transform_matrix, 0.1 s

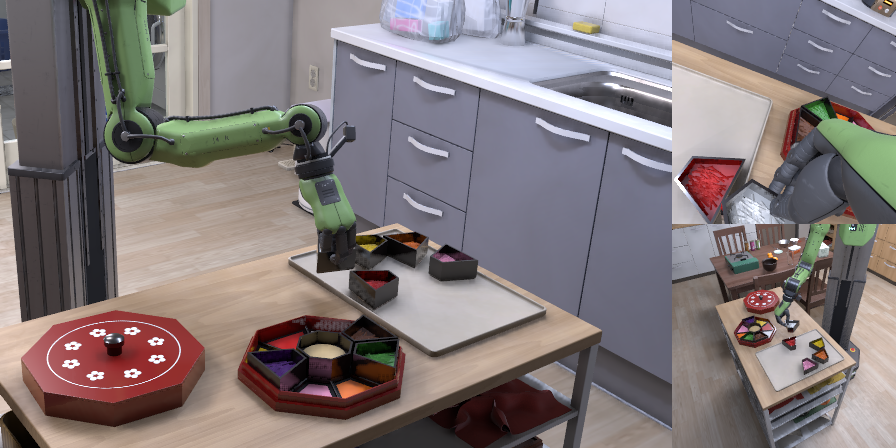R 482 -279 110, -1 28 -96, 54 -81 -24, 0, tips 15 40 125, 24 55 126, 7 54 126, -10 43 56. Base. Camera 651 -1737 788, -11 91 -39, 99 14 5
matrix: 0.841 0.541 -0.010 0.482 0.522 -0.806 0.279 -0.279 0.143 -0.240 -0.960 0.110; gripper: 0.000; thumb: 0.015 0.040 0.125; index: 0.024 0.055 0.126; middle: 0.007 0.054 0.126; ring: -0.010 0.043 0.056
base: 0.000 0.000 0.000

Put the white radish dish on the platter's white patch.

matrix: 0.959 0.273 0.074 0.478 0.244 -0.931 0.269 -0.328 0.143 -0.240 -0.960 0.112; thumb: 0.016 0.050 0.122; index: 0.023 0.050 0.124; middle: 0.006 0.049 0.124
